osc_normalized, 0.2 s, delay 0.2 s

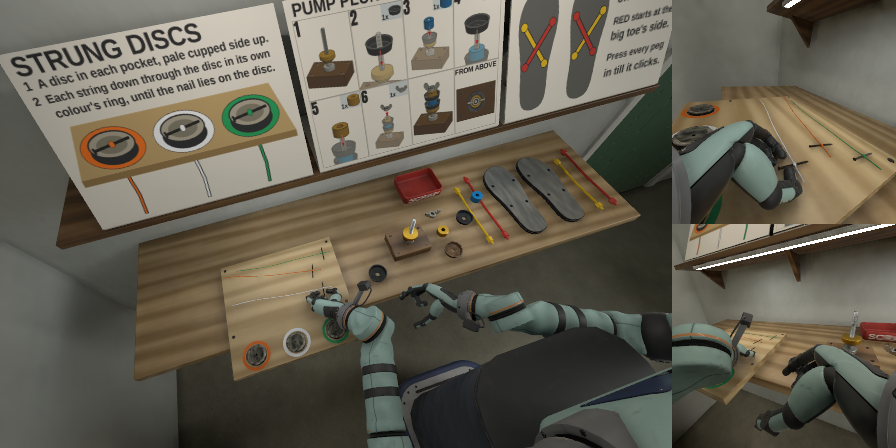R 319 160 63, -5 76 -65, 100 7 0, 39, tips 13 4 105, 12 75 105, 5 37 62. L 453 341 -1, 76 -10 -64, -12 -99 0, 6, tips 15 -26 90, 15 -53 91, 5 -36 63. Base. Camera 142 363 802, 53 -12 -84, -30 -95 -4

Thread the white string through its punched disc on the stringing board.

[0.000, 0.000, 0.000, 0.000, 0.000, 0.000, 0.03, 0.000, 0.000, 0.000, 0.000, 0.000, 0.000, 0.000, 0.000, 0.000, 0.000, 0.000, 0.003, 0.000, 0.000, 0.000, 1.00, -0.003, -0.006, 0.000, 0.003, 0.015, 0.001, 0.000, 0.000, 0.000, 0.000, 0.000, 0.000]
